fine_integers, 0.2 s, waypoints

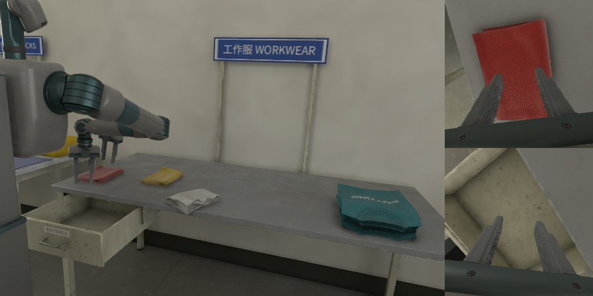R 402 66 884, -3 6 -100, 72 -69 -7, 53. L 721 167 898, 2 19 -98, 0 -98 -19, 54. Base. Camera -726 -924 1375, 94 27 -22, 28 -96 5
40168,6605,88361,-28210,-12131,116,5267,72063,16719,89792,-29524,-4,-248,5394,0,0,0

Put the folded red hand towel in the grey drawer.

44909,7522,88974,-29313,-9418,-641,5267,73683,15535,89363,-29470,-14,-397,5394,1,1,0
